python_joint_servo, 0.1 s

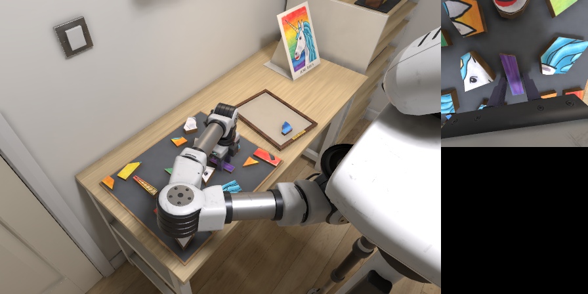R joints -58 98 95 128 87 81 -76, 621 -34 28, 1 0 -100, 12 -99 0, 35. Torso joints 529. Base. Camera 188 458 842, 45 -49 -74, -74 -67 0
arm.servo_j([-1.013, 1.710, 1.665, 2.227, 1.526, 1.413, -1.327])
arm.gripper.move(0.035)
torso.move(0.529)
base.move(0.000, 0.000, 0.000)

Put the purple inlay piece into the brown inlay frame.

arm.servo_j([-1.012, 1.710, 1.666, 2.227, 1.527, 1.412, -1.328])
arm.gripper.move(0.000)
